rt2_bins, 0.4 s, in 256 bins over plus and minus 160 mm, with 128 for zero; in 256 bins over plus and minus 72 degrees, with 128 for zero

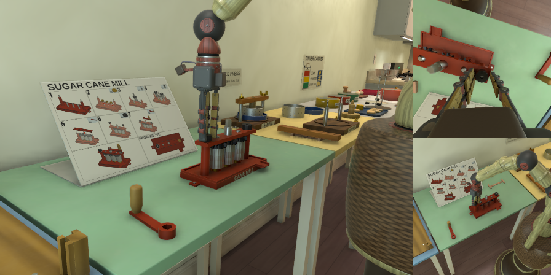R 499 334 146, 0 0 -100, -38 93 0, 41. Base. Camera -101 991 355, 65 -72 -25, -73 -68 3

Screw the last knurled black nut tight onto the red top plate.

0 128 128 128 128 128 128 209 128 128 128
